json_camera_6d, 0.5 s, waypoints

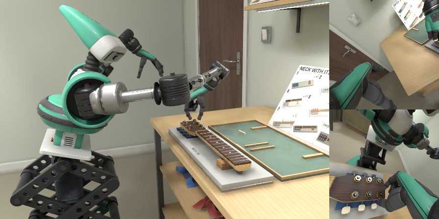R 127 31 1301, 5 97 25, -97 -2 25, 12, tips 15 28 125, 15 66 125, 6 43 74, -10 40 66, -21 39 59. L -73 -173 1542, 5 97 25, -96 11 -24, 96, tips 15 12 123, 21 -106 124, 4 -106 125, -13 -107 122, -28 -104 102. Base. Camera 432, -5 -97 -25
{"right": {"position": [0.127, 0.031, 1.301], "rotation": [-0.243, 0.251, -0.937, -0.969, -0.017, 0.246], "gripper": 0.012, "thumb": [0.015, 0.028, 0.125], "index": [0.015, 0.066, 0.125], "middle": [0.006, 0.043, 0.074], "ring": [-0.010, 0.040, 0.066], "little": [-0.021, 0.039, 0.059]}, "left": {"position": [-0.073, -0.173, 1.542], "rotation": [0.259, 0.229, -0.938, -0.965, 0.107, -0.240], "gripper": 0.096, "thumb": [0.015, 0.012, 0.123], "index": [0.021, -0.106, 0.124], "middle": [0.004, -0.106, 0.125], "ring": [-0.013, -0.107, 0.122], "little": [-0.028, -0.104, 0.102]}, "base": [0.000, 0.000, 0.000]}

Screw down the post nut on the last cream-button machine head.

{"right": {"position": [0.127, 0.040, 1.304], "rotation": [-0.243, 0.250, -0.937, -0.969, -0.016, 0.247], "gripper": 0.000, "thumb": [0.015, 0.036, 0.124], "index": [0.016, 0.056, 0.125], "middle": [0.006, 0.044, 0.074], "ring": [-0.010, 0.040, 0.065], "little": [-0.022, 0.039, 0.059]}, "left": {"position": [-0.073, -0.173, 1.542], "rotation": [0.258, 0.226, -0.939, -0.965, 0.106, -0.239], "gripper": 0.096, "thumb": [0.015, 0.012, 0.123], "index": [0.021, -0.106, 0.124], "middle": [0.004, -0.106, 0.125], "ring": [-0.013, -0.107, 0.122], "little": [-0.028, -0.104, 0.102]}, "base": [0.000, 0.000, 0.000]}
